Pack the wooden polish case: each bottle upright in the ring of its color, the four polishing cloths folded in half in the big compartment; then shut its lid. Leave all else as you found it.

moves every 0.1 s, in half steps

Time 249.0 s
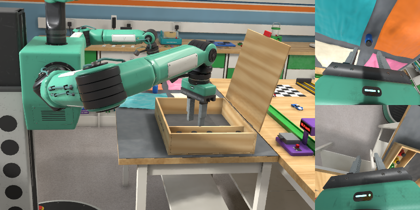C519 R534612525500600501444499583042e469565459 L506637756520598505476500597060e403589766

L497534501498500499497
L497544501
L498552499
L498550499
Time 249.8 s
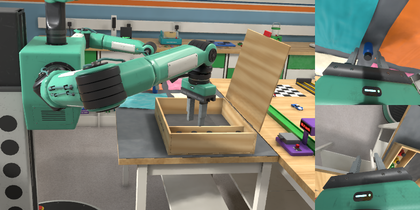C519 R534612525500600500444499583042e469565459 L506653756521598505476500597054e403591766

L498502499500500500497
hold
L498498499500500500497
hold
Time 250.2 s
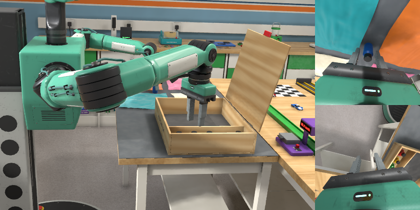C519 R534612525500600501444499583042e469565459 L506654756520598505476501597048e403591766

L498498499500500500497
hold
L498496499500500500497
hold
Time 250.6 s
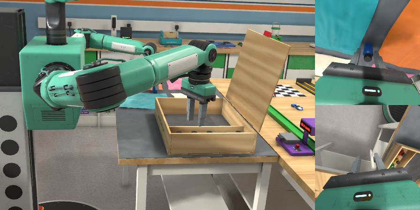C519 R534612525500600501444499583042e469565459 L506654756520598504476501597042e403591766

L498498499500500500497
hold
L498498499500500500497
hold
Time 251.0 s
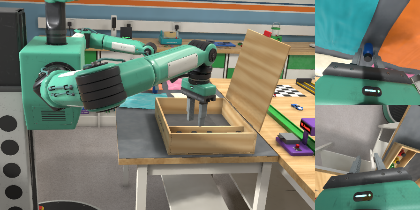C519 R534612525500600501444499583042e469565459 L506654756520598504476501597036e403591766

L498498499500500500497
hold
L498498499500500500497
hold
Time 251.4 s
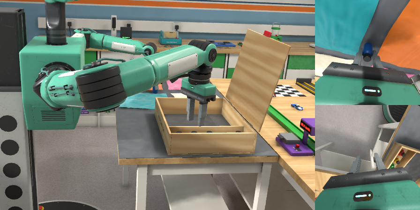C519 R534612525500600500444499583042e469565459 L506654756520598504476501597030e403591766

L498498499500500500497
hold
L498498499501500498497
L498498499501500498497
L498498499500498500497
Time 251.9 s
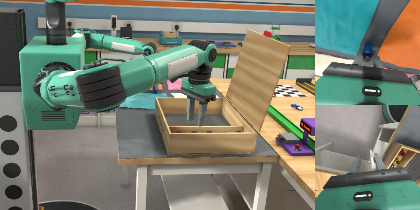C519 R534612525500600501444499583042e469565459 L506654756521598505476500597029e402591766

L498498499500500500497
L498498499500500500497
L498496499500500500497
L498484499500500500497
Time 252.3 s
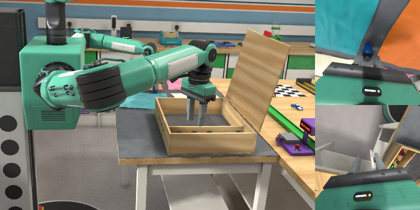C519 R534612525500600500444499583042e469565459 L506654756520598505476500597029e403591766

L500468500500500500497
L498448499500500500497
L498432499500500500497
L498412499500500500497
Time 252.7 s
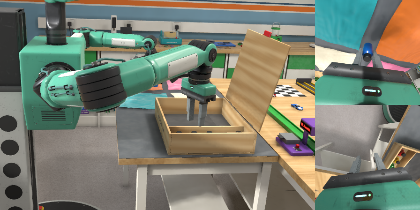C519 R534612525500600500444499583042e469565459 L506642756520598504476501597029e402591766

L500402496500500500497
L505408484500500500497
L510424469e525468497
L519452443502502501500
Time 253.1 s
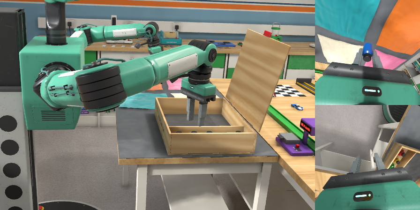C519 R534612526500600500444499583042e469565459 L508625751520598504476501597029e405587766

L530476419
L534494405500502500500
L536498402
L537498400498504499500
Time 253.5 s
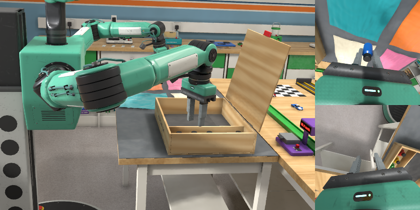C519 R534612525500600500444499583042e469565459 L515624732520598505477500597029e416579765

L537498400500504500497e573458482
L537498400500502500497e576456477
L537496400498502499497e576460473
L536498402498504499500e577462468
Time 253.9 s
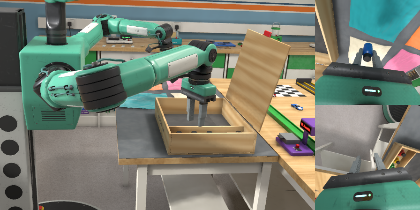C519 R534613525500600500444499583042e469565459 L523623711520598504479500598029e432571760

L536498402
L536498402500502500497
L537498403500502500497
L537498403498502499497
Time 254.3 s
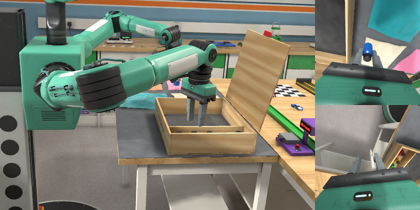C519 R534613525500600500444499583042e469565459 L531624690520598504481500598029e449564751

L536498402498504499500e578472443
L536496402
L536496402501502498497
L537498403501502498497
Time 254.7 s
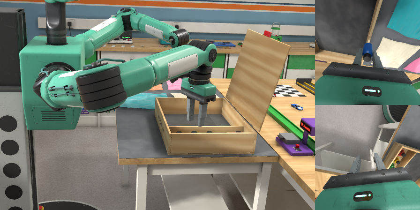C519 R534613525500600501444499583042e469565459 L539623669520598504483499598029e465559738

L537498403500504500497
L537498403e567488424
L535498404498502499500e563488419
L536498402499502497500e558494419
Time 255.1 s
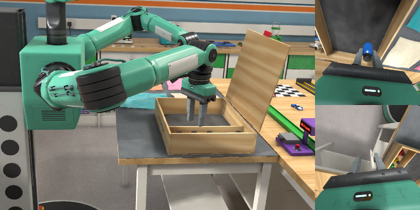C519 R534613525500600501444499583042e469565459 L547623648520598504484500599029e479556722

L536498402e556500415
L537498403498502499500e553504413
L536496405498504499497e549506411
L536498405e544508407
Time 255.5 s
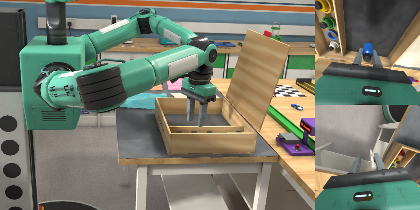C519 R534613525500600501444499583042e469565459 L555623627520598503486500599029e490556704

L535498404
L535498404501502498500
L536496405501504498497
L536498405500504500497
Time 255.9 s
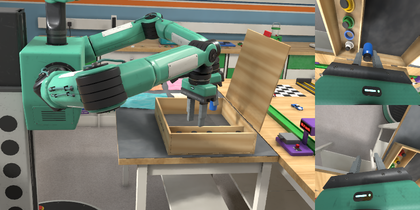C519 R534613525500600501444499583042e469565459 L563623607520598503488499599029e497559683

L536500405
L532506412498502499500
L528518425499502497500
L518532452499502497500
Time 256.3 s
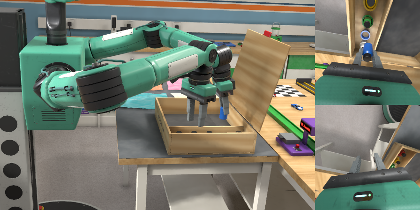C519 R534613525500600501444499583042e469565459 L570626589520598503489499599029e501565662

L508546476499502497497
L503544495498500499497
L500534500498500499497
L499516502500500500497
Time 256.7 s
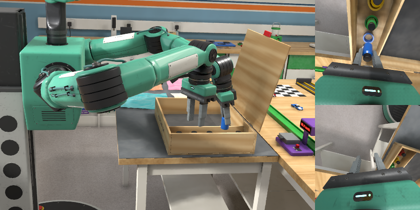C519 R534613525500600501444499583042e469565459 L571635587520598502490500599029e502570659

L497504501500500500497
L497498501500500500497
hold
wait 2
L497498505
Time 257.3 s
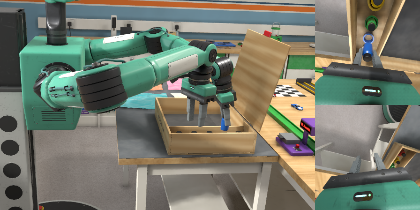C519 R534613525500600501444499583042e469565459 L571635587520598502490500599029e502571659

hold
hold
L496498502
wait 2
L497498501500500500497
L497504501500500500497
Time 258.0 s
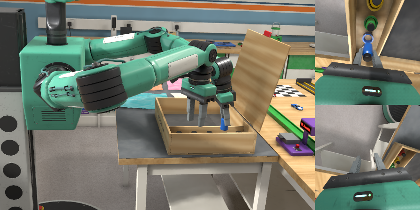C519 R534613525500600501444499583042e469565459 L571635587520598502490500599029e502571659

L497508501500500500497
L497510501
L497510501499500497497
L497510501499500497497
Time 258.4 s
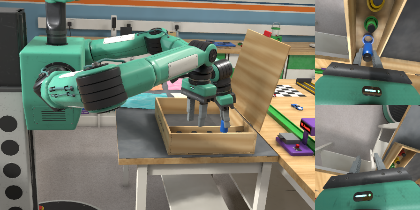C519 R534613525500600501444499583042e469565459 L571638587520598502490500599029e503572659

L497508501500500500500
L497508501500500500497
L497510501500500500497
L498510503e500502493
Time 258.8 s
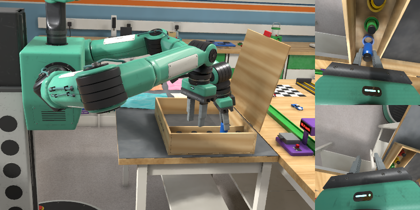C519 R534613525500600501444499583042e469565459 L571640587521598502490500599029e503573659

L499510502500500500497e500506493
L497508501500500500497e500510496
L497510501500500500497e502512494
L499510502500500500497
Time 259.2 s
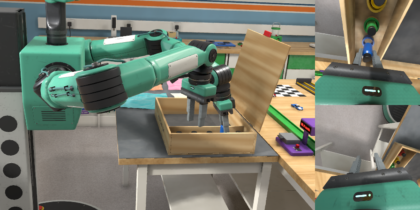C519 R534613525500600501444499583042e469565459 L571643587521598503490500599029e503573659

L497510501500500500497
L496508502500500500497
L496508502498500499497
L498508503498500499497
